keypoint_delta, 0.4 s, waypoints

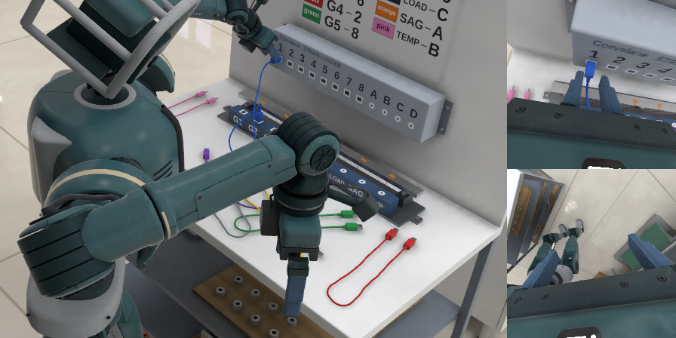R 104 679 749, 0 100 0, 5 0 -100, 110. L 119 870 1829, 49 74 47, 70 -1 -72, 26. Base. Camera 1090, 5 56 82, 100 -8 0

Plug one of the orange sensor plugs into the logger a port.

R500500500 L499493428497512474505512481 B500500500
